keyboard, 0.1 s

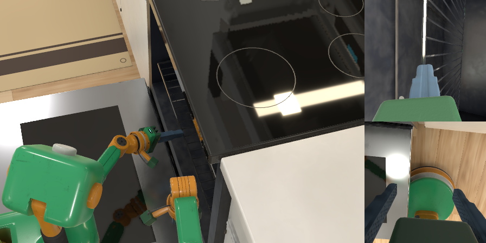R 26 1337 639, 0 100 0, 28 0 -96, 80. L 21 1565 1101, 77 40 49, 33 -92 22, 0. Camera 2036, 2 81 59, 100 -2 0

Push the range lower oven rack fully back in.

L> d5 w2
